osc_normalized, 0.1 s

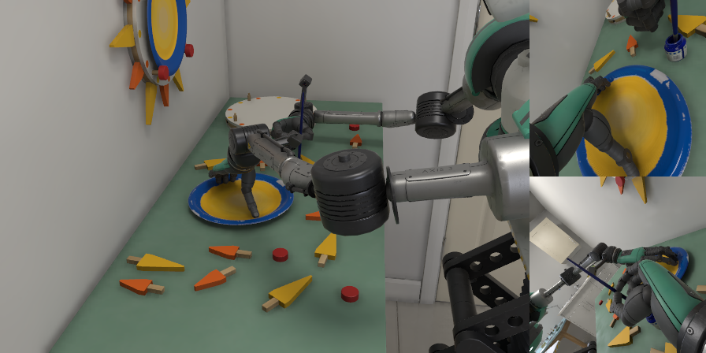R 478 -241 109, -56 83 2, 83 55 11, 0, tips 18 38 106, 19 54 108, 7 45 62, -10 43 56, -22 42 51. L 594 -136 2, 1 -1 -100, -54 84 -1, 96, tips 15 36 106, 21 -130 107, 4 -131 108, -13 -131 105, -31 -125 83. Base. Camera 331 878 603, 18 -87 -46, -98 -19 -3

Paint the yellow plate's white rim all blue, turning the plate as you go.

[-0.002, 0.008, 0.068, 0.000, 0.000, 0.000, 1.00, 0.000, 0.000, 0.000, 0.000, 0.000, 0.000, 0.000, 0.000, 0.000, 0.000, 0.000, 0.000, 0.000, 0.000, 0.000, -0.001, -0.003, 0.031, -0.006, 0.003, -0.004, -1.00, 0.000, 0.000, 0.000, 0.000, 0.000, 0.000, 0.000, 0.000, 0.000, 0.000, 0.000, 0.000, 0.000, 0.000, 0.000, 0.000, 0.000, 0.000]
